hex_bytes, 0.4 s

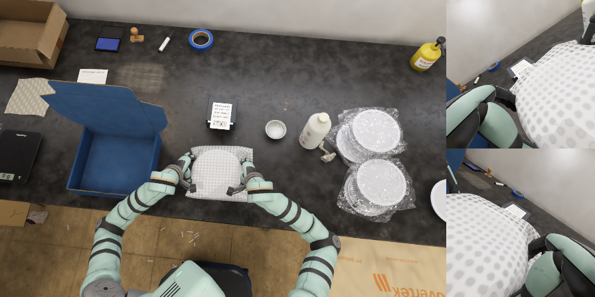R 57 1055 316, -26 97 3, 11 0 99, 64, tips 6 0 104, 14 80 105, 3 74 105. L -111 1053 332, 26 97 -2, -11 1 -99, 70, tips 13 2 104, 18 -81 105, 3 -80 105. Base. Camera 1185, 0 93 37, 100 0 0

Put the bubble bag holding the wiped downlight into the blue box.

80280180180080080063E8008008008008008008008008007FD7FF8008008008005108008008007FF8117F88008008008038E5801
